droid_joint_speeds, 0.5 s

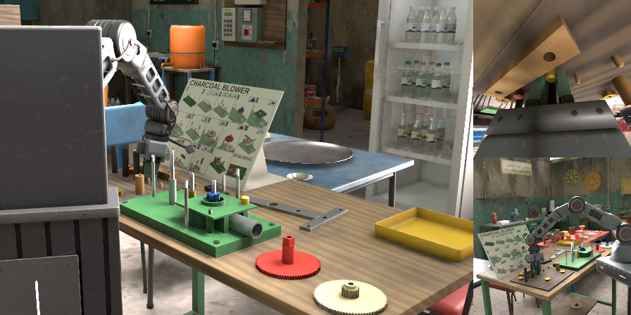R joints 30 51 81 12 56 49, 525 -230 27, -2 21 -98, -100 -6 0, 19. Torso joints 474. Base. Camera -1087 -108 474, 95 -22 -24, -22 -97 1

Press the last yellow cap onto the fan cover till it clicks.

[0.00, -0.07, 0.01, -0.01, 0.05, 0.01, 1.00, 0.000, 0.000, 0.000, 0.000]
